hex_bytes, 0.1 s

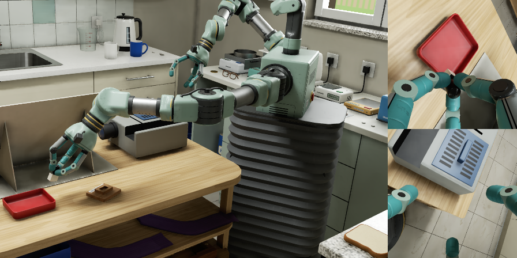R -11 481 1855, -48 82 -33, -61 -4 79, 89, tips 0 -53 147, 45 26 147, -45 26 147. L -353 600 1239, -57 75 -33, -66 -66 -37, 11, tips 0 11 146, 10 -6 146, -16 -8 146. Base. Camera 703, 2 35 94, 100 -6 0

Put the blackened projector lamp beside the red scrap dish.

8008008008008008005EA8008008008008008008008008008098148667EA8017F7FFF800800800800800800800800800800800800
